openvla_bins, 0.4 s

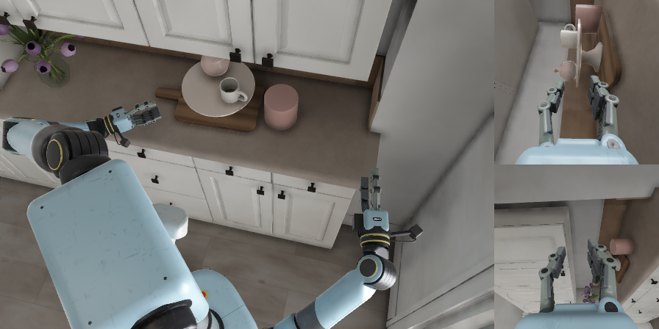R 299 29 1075, 9 -89 46, 5 46 89, 40. L -314 -193 1532, 92 -37 12, 6 44 89, 45. Camera 2261, -5 -46 -89

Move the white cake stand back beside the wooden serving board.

done
